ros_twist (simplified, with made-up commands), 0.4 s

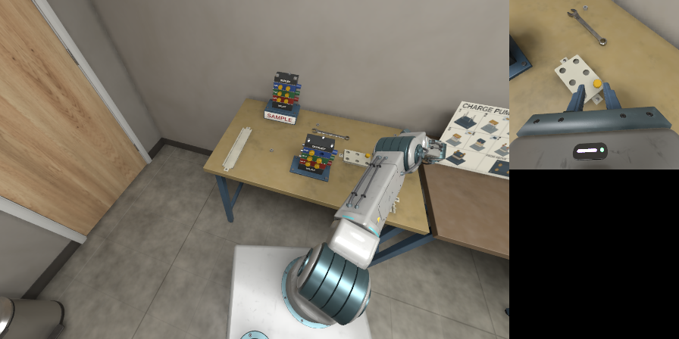R 652 -424 86, 59 36 -72, 59 -80 8, 34. Base. Camera -3 152 808, 59 2 -80, 3 -100 0

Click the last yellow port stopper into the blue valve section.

twist: {linear: {x: 0.008, y: -0.017, z: -0.037}, angular: {x: 0.13, y: 0.07, z: -0.14}}
gripper: {position: 0.034}
cmd_vel: {linear: {x: 0.000, y: 0.000}, angular: {z: 0.000}}
